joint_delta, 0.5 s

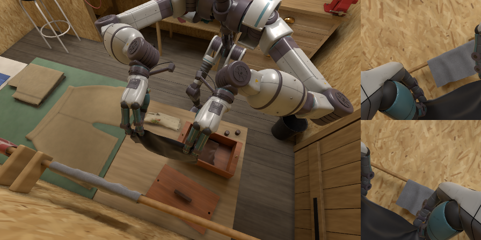R joints 112 27 -67 104 32 -59 63, 854 115 1189, 49 35 -80, 77 25 58, 0, tips 17 55 150, 32 63 154, 5 70 154. L joints 105 61 -58 122 27 -77 74, 803 284 1189, 60 0 -80, -78 -26 -58, 0, tips 22 -54 151, 30 -73 154, 6 -68 152. Torso joints 396. Camera 974 356 1690, -40 -27 -88, -59 81 2

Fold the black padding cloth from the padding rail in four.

R466569491500546554463500t508527487i496480490m501490495 L479419464479460455536500t503474487i499521491m501505498
